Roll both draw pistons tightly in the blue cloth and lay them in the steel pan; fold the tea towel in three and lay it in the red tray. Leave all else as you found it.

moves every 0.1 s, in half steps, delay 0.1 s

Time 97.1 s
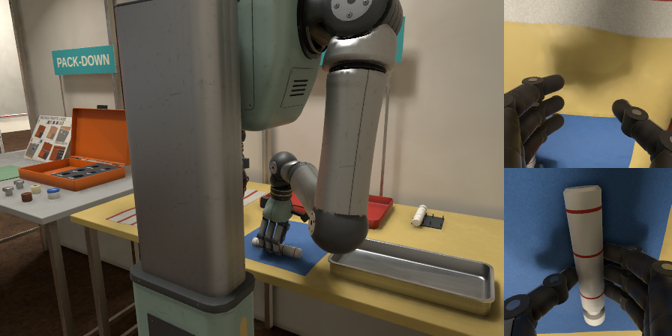C514 R513614484491599507446501416023t500481644i523522646m500522646r477522646e534561393 L483594536500600499555501584048t500534645i523468646m500468646r477468646e420489552

R503490497i500501500m500501500
R504476498t500499500i500501500m500501500r500501500
R517454504t500498500i500502500m500502500r500502500
R534440513500504500500t500495500i500503500m500503500r500503500
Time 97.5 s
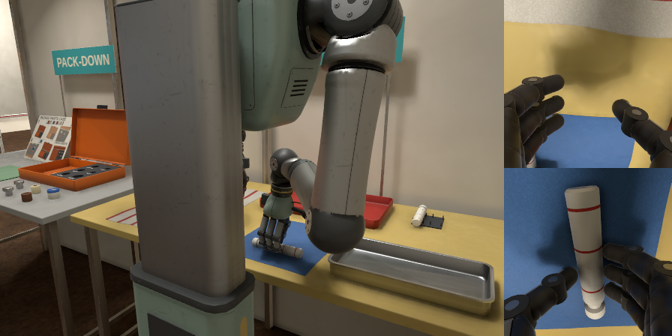C514 R514609484491599507446501416026t500480644i523523646m500524647r477524646e530561393 L483594536500600499555501584048t500534645i523468646m500468646r477468646e420489552

R566448524500516500500t500494501i500502500m500502500r500502500
R594468538500530500500t500495501
R613484546500538500500t500496501
R617494547500544500500
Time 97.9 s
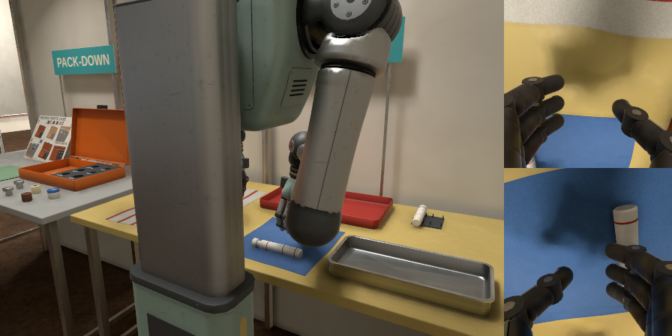C514 R529601491491599508434500425033t500475645i523525646m500526647r477526646e524560398 L483594536500600499555501584048t500534645i523468646m500468646r477468646e420489552

R620498547501548498500
R619498545501546498500
R617496547501546498500
R619496548501548498500
